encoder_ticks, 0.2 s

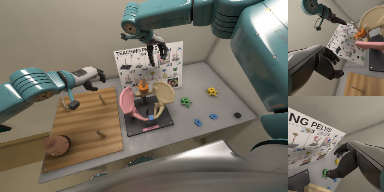R joints 115 13 -118 72 85 -103 104, 558 -205 250, -29 -18 -94, 52 -85 0, 61, tips 15 9 125, 24 85 125, 6 85 126. L joints 67 49 -65 125 42 -56 29, 499 100 220, 31 -11 -95, -66 69 -29, 32, tips 15 -23 125, 23 -70 126, 7 -70 125. Torso joints 294. Base. Head -15 55. Camera 143 -18 576, 55 -15 -82, -26 -97 0
3357,2192,701,2865,3019,872,3231,61,15,9,125,24,85,125,6,85,126,2806,2608,1307,3471,2529,1414,2378,32,15,-23,125,23,-70,126,7,-70,125,294,0,0,2048,1878,2675

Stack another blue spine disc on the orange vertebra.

3393,2274,698,3010,2967,923,3204,61,15,8,125,24,84,125,6,84,126,2806,2607,1307,3471,2529,1413,2378,31,15,-23,125,24,-70,126,7,-71,125,294,0,0,2048,1878,2675
